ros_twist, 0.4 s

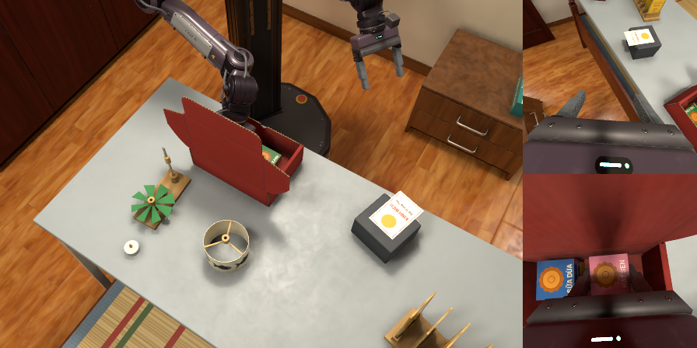R 407 -309 47, 26 -40 -88, -84 -54 -1, 63. L 447 120 204, 64 0 -77, 0 -100 0, 88. Base. Camera 1115 -486 1205, -47 19 -87, 40 91 -2

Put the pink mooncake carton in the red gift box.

right_twist: {linear: {x: -0.001, y: 0.000, z: -0.004}, angular: {x: 0.00, y: 0.00, z: 0.00}}
right_gripper: {position: 0.074}
left_twist: {linear: {x: 0.000, y: 0.001, z: 0.000}, angular: {x: 0.00, y: 0.00, z: 0.00}}
left_gripper: {position: 0.088}
cmd_vel: {linear: {x: 0.000, y: 0.000}, angular: {z: 0.000}}
